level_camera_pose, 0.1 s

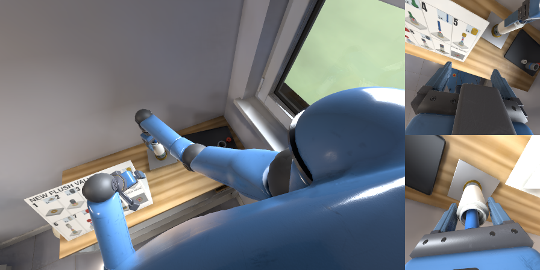R -257 777 458, 0 100 -1, -59 0 -81, 69. L -285 641 196, -8 94 34, 81 -14 57, 94. Base. Camera 949, 0 83 55, 100 0 0
R436694365500600499441500419069 L429660299492594534581486557094 B500500500

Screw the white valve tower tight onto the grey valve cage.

R436694364500600500485500401069
